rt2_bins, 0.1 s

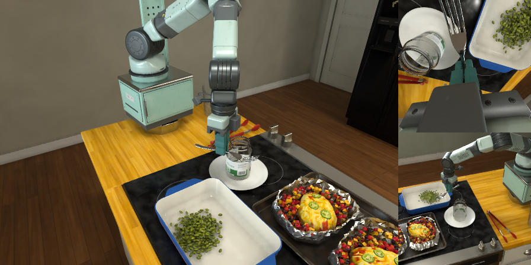R 519 -92 166, 0 0 -100, 38 -93 0, 7. Camera 990 -536 611, -68 52 -52, 62 78 -2

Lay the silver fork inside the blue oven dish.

0 139 121 122 127 128 114 255
